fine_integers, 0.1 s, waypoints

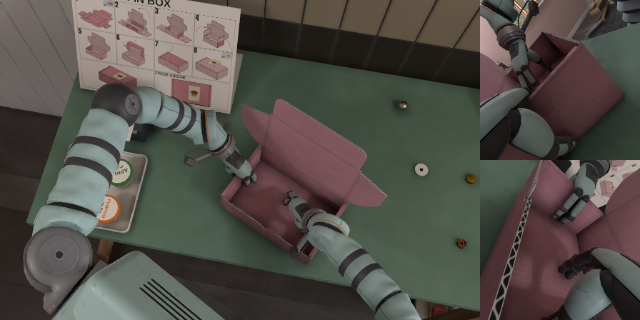R 455 -13 14, 1 0 -100, 51 86 1, 74, tips 11 -3 105, 17 83 105, 2 84 105. L 460 151 19, 1 -9 -100, -2 100 -9, 6, tips 12 -29 104, 17 -46 104, 3 -48 105. Base. Camera 69 -108 1347, 30 21 -93, 57 -82 0
45541,-1337,1373,8269,30192,112,7362,1099,-310,10464,1747,8252,10529,221,8372,10453,45962,15051,1882,-384,31271,-1449,568,1234,-2862,10401,1744,-4630,10410,322,-4750,10453,0,0,0

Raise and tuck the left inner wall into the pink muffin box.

45593,-1561,-77,8254,30250,220,7484,1303,-412,10463,1757,8185,10596,320,8370,10538,46046,15118,1945,-368,31348,-1631,862,1234,-2762,10401,1731,-4858,10428,322,-4949,10441,-2,11,7
